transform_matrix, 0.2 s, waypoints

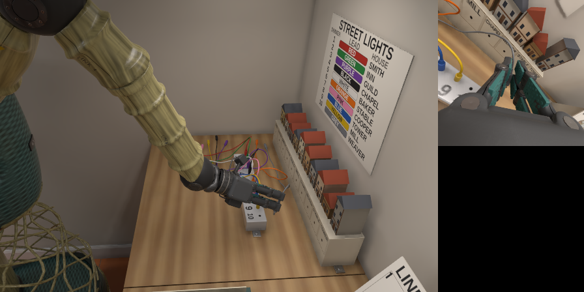R 829 -398 131, 87 -20 -45, 1 -90 43, 10. Base. Camera 483 -939 718, 27 79 -55, 95 -32 1
matrix: 0.495 0.014 0.869 0.829 0.378 -0.904 -0.201 -0.398 0.782 0.428 -0.453 0.131; gripper: 0.010
base: 0.000 0.000 0.000

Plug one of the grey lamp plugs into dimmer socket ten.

matrix: 0.320 -0.142 0.937 0.818 0.222 -0.950 -0.220 -0.380 0.921 0.278 -0.273 0.133; gripper: 0.000
